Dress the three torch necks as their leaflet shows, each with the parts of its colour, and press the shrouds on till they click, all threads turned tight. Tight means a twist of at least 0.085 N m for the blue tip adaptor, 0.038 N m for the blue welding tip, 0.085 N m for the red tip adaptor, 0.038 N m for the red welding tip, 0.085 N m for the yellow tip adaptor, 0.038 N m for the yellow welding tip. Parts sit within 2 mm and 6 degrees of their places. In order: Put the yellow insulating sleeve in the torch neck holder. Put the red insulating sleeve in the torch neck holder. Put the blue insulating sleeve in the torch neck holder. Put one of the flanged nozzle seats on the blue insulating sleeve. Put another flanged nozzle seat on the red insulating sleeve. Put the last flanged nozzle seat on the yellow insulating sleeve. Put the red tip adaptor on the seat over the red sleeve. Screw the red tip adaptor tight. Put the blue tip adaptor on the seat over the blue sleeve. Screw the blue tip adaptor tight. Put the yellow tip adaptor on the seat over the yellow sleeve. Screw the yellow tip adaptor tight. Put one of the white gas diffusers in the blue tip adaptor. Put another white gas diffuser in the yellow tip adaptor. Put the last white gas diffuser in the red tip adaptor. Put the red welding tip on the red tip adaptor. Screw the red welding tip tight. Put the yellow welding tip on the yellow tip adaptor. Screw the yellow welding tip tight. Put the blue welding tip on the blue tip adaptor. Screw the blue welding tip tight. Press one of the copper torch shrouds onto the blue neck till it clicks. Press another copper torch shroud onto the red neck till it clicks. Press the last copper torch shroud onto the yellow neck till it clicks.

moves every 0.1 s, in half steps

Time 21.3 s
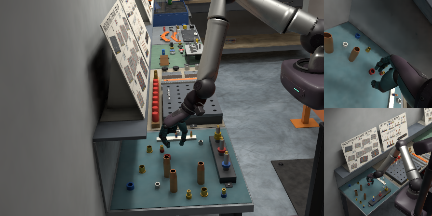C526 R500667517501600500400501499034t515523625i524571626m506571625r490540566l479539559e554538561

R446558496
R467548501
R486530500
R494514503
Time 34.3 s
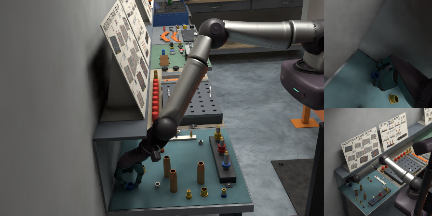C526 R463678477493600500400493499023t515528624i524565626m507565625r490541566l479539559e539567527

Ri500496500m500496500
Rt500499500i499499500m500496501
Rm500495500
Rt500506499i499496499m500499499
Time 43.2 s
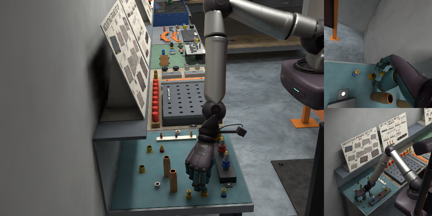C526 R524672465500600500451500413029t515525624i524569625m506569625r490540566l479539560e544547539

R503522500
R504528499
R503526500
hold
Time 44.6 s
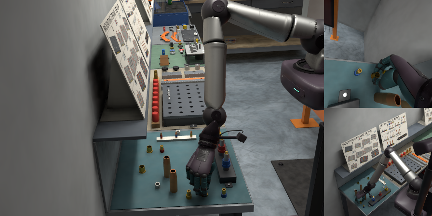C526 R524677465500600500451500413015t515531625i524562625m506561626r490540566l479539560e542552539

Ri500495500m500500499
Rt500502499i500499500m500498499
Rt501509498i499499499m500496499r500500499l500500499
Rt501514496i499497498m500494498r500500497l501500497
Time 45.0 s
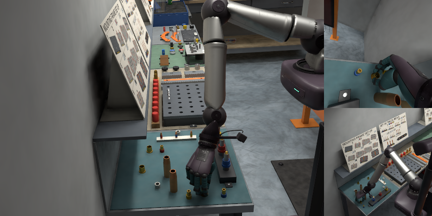C526 R524677465500600500451500413014t515531624i524559625m506561625r490540566l479539560e542552539

R501500501t501511498i499497499m500495499
R504486504500506500500t501511497i499496499m500494498r500500497l501501497
R510464510500514500500i499495499r500500497l501501497e511466503
R521438525500524500500e522436506
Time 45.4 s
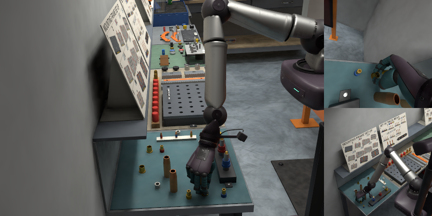C526 R524677465500600500450500414013t516533624i524560625m506561626r490540563l479539556e543550539

R534418542500534500500t500511497m500493497r500500497l500500498e535412514
R551410559500542500500i499495498r500500497l500500498e545402521
R562412571500546500500t500512496i499494498m499492497l500500498
R567418577500546500500t500514496r500501497l500501498
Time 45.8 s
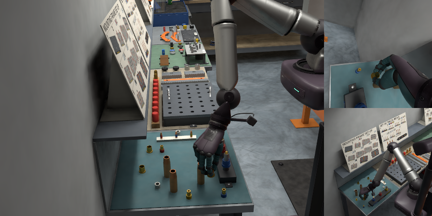C526 R531662473500600500431500428012t515533624i524559625m507561625r490540559l479540553e550535542

R569424578500544500500m499492496
R565434574500538500500l500501499
R558448566501530499500r500501499l500501499
R543474551501520499500
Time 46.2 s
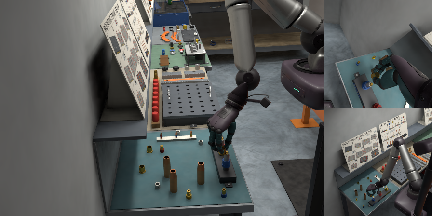C526 R541651484499600499417499444012t515533624i524559625m506560625r490541557l478541552e559523548

R525504529
R511520512r499502499
hold
hold
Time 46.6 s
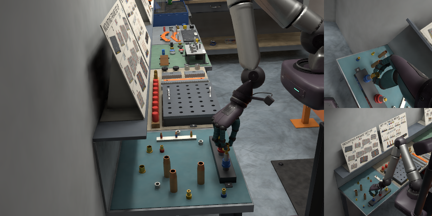C526 R545652489500600500414500449012t515533624i524559625m506560625r490543556l478541551e559524549

hold
hold
R501500501
R503502500
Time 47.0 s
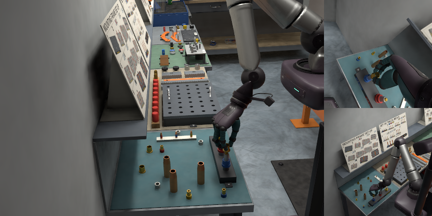C526 R545652489500600500414500449012t515533624i524559625m506560625r490543556l478541551e558524549

R503504500
R503508500
R503512500
R503514500
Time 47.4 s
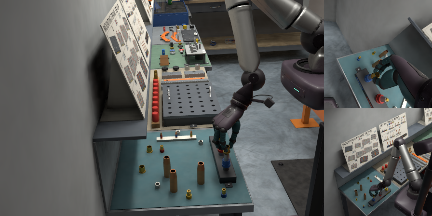C526 R545653489500600500414500449012t515533624i524559625m506560625r490543556l478541551e557525549

R503514500
R501514501
R501514501
R501514501
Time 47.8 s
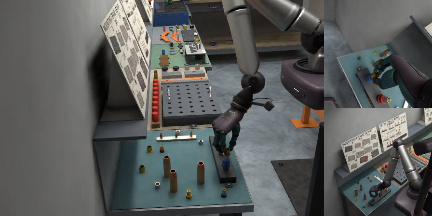C526 R546656489500600500414500449012t515533624i524559625m506560625r490543556l478541551e555529549

R501512501
R501512501
R503514503
R503514503e488524508
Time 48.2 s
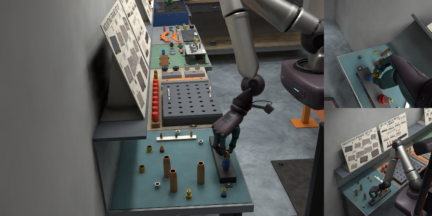C526 R545658489500600500414500449012t515533624i524559625m506560625r490543556l478541551e553531549

R501514501
R503514500
R503512500
R503508500
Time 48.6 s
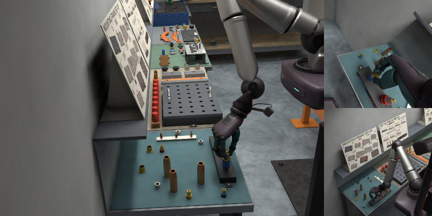C526 R546661489500600500414500449012t515533624i524559625m506560625r490543556l478541551e552535550

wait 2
Rt500510497i499495499m500494498
R501500501t500503499i500498499m500498499
R501498501500498500500t500499500i500501500m500501500
R501494501t500497500i500504500m500503500
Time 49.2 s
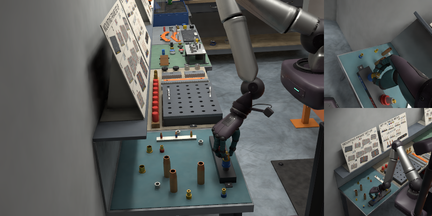C526 R545661489500600500414500449014t515531625i525560625m506561625r490543556l478541551e551535550

R501472501500502500500t500495500i500506500m500505500
R497450503500508500500t500493500i500508500m500507500r500498504l500500503
R470438506499516501500t500496500i500505500m500505500r500499504l500499503
R440442513500524500500m500502500r500498507l501498506
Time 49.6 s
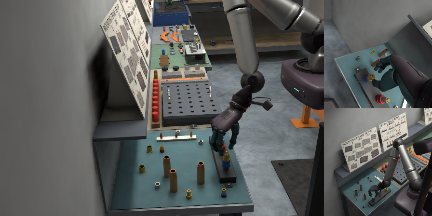C526 R544655489500600500412500452027t515526625i524567625m506568625r490541559l478541553e556528549

R406462518500530500500i499500500e534452487
R388480521500532500500r500500504l500500503e517474483
R379496524500532500500r500500502l500500502e500494483
R375500525499532501500r500500502l500500502
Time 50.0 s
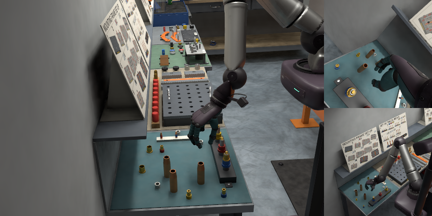C526 R524651493500600500405500470027t515526625i524567625m506568625r490541564l478540558e560522546

R375502525500532500500
R375504525501532501500r500500502
R375508522501532501500
R376514521500532503500e471530453
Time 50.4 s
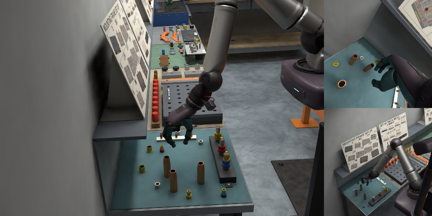C526 R503652497500600500401500488027t515526625i523567625m506568625r490541566l478540559e557523540

R381528517499526501500e463546458
R385542516500518500500e457560464
R394558510501510501500e453574465
R405568505
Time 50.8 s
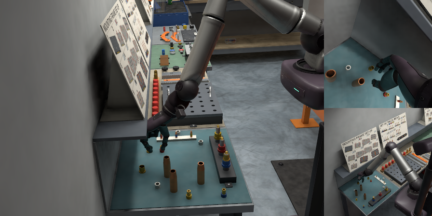C526 R486658499501600500400501499027t515526625i523567625m506568625r490541566l478540559e550531533

R421570501
R435564501
R455554502
R473542501
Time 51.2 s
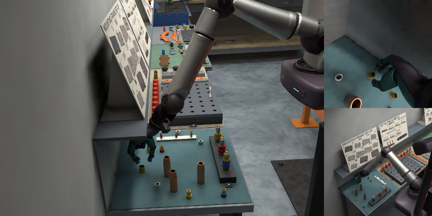C526 R473670499500600500400500499027t515526625i523567625m506568625r490541566l478540559e544544528

R487526501
hold
hold
hold
hold
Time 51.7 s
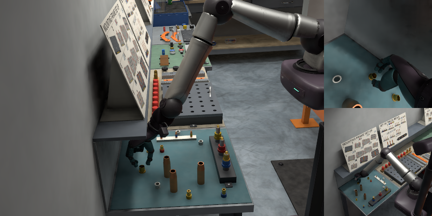C526 R472673499500600500400500499027t515526625i523567625m506568625r490541566l478540559e543548527

R503510503
R503522503
R503528503
R501524501
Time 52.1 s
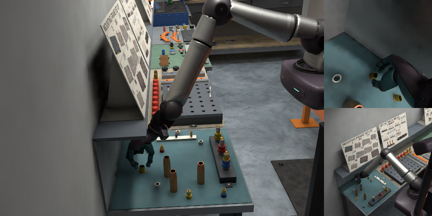C526 R472675500500600500400500499027t515526625i523567625m506568625r490541566l478540559e542550528

R503516500
hold
hold
hold
Rt500506500i500495500m501496500
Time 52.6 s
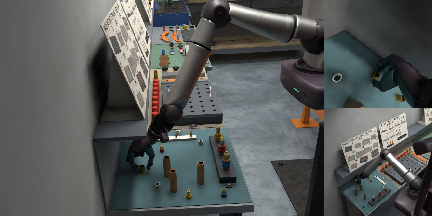C526 R472678499500600500400500499027t515526625i523567625m506568625r490541566l478540559e542552528

hold
Rt500506500i500495500m500496500
Rt500505500i500495500m500495500
Rt500505500i500495500m500495500
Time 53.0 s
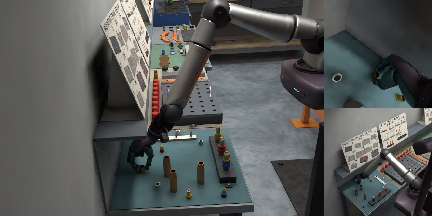C526 R472678499500600500400500499016t515532625i524562626m506563625r490541566l478540559e542552528

Rt500500499i500499500m500495500
Rt500504498i500498499m500499499
Rt501510497i499495498m500497498r500500498l501500499
Rt501517495i499493497m499496497r500500497l501500497
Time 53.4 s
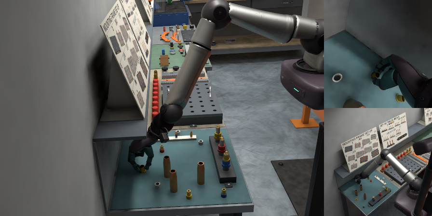C526 R472678499500600500400500499014t515532624i524561625m507561625r490541566l478540559e542552528

Rm499495498
R507496502i499493498m499494498r500500497
R527490502t502513496r500500497l501500498
R552480505i498492498l501501498
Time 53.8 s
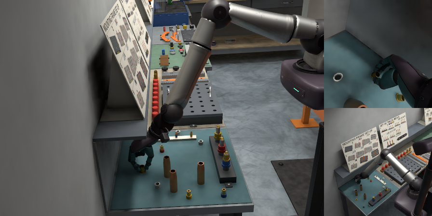C526 R473677499500600500400500499012t515534624i524561625m506561625r490540562l479540556e542552529

R585470510m500493497r500500497l500501498e516458554
R606458512e523448564
R620452518m500494497r500501497l500500498
R623448521
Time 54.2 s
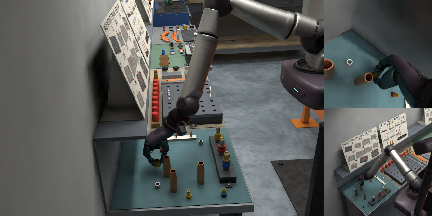C526 R488671501499600500400499499012t515534624i524561626m506561625r490541559l479541554e545544539

R622448524r500501497l500501498
R622448524
R622448524e540442545
R622446524r500501499l500501499
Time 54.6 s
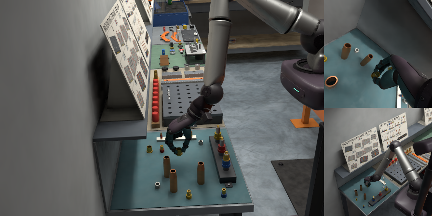C526 R509663505499600500400499499012t515534624i524561626m506561625r490541557l478541552e552533546

R621446526
R621446526
R621448526
R617452524e548452524
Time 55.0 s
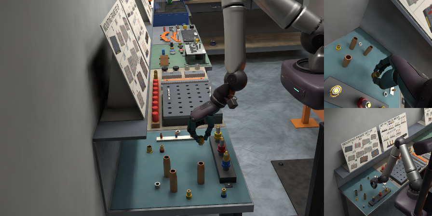C526 R529654508499600500400499499012t515534624i524561626m506561625r490542556l478542551e559524551

R606462521e538464525
R589476520e525480520
R559500513
R531520506
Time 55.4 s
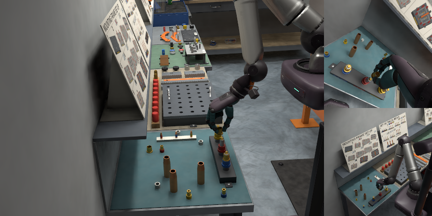C526 R544649511499600500400499499012t515534624i524561626m506561625r490542556l478542551e564520554

R511524503
hold
hold
hold
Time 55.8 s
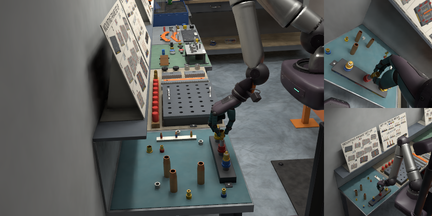C526 R545652512500600500400500499012t515534624i524561626m506561625r490542556l478542551e561523555

hold
hold
Rt500513496r500501499
hold
R501500499
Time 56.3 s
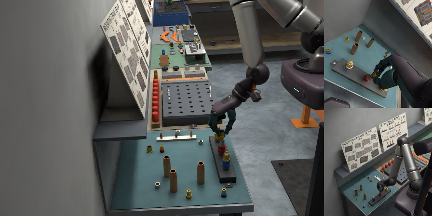C526 R545652512500600500400500499012t515534624i524561626m506561625r490543556l478542551e561523555

hold
hold
hold
hold
R503498500497500500500
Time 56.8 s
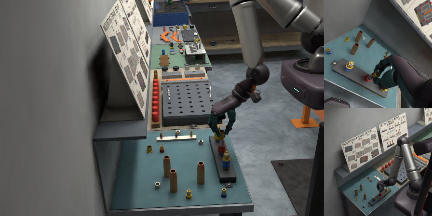C526 R545652511500600500400500499012t515534624i524561626m506561625r490543556l478542551e561524555

R504500499496500501500
R504502499494500503500
R504508499
R503512500
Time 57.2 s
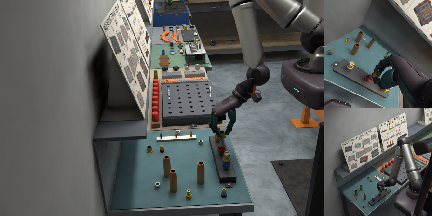C526 R545653511499600498400499499012t515534624i524561626m506561625r490543556l478542551e560525557

R501514501
R501514501
R501514501
R503514500
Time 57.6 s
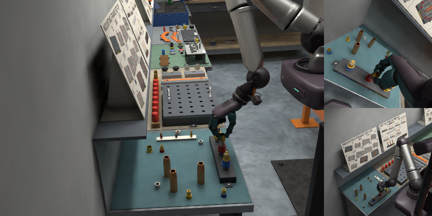C526 R545656511499600498400499499012t515534624i524561626m506561625r490543556l478542551e558528557

R501514501
R501514501
R503514500
R503514500
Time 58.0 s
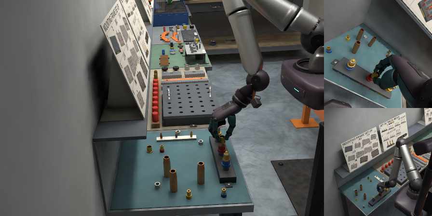C526 R545658511499600498400499499012t514534624i524560626m506561625r490543556l478542551e556531558

R503514500
R503514500
R503514500
R503514500
